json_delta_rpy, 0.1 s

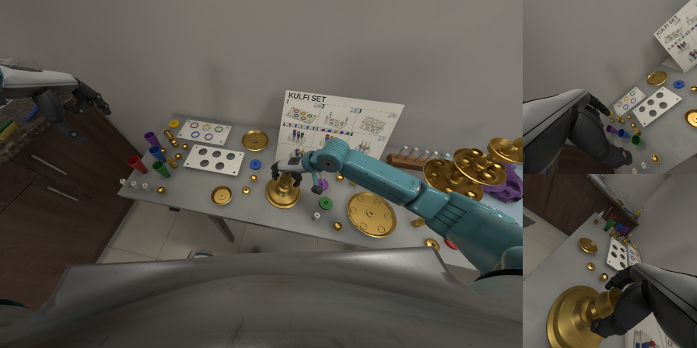R 406 -108 106, 0 -2 -100, 53 85 -1, 59, tips 15 10 125, 24 84 126, 6 84 125. L 410 350 395, 0 0 -100, -98 20 0, 50, tips 15 -2 125, 15 -91 126, 6 -43 74. Base. Head -3 59. Camera 99 -4 661, 52 -2 -85, -5 -100 0

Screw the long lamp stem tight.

{"right": {"position": {"x": 0.3, "y": -0.6, "z": 0.1}, "rotation": {"roll": 0.1, "pitch": 0.1, "yaw": 10.9}}}
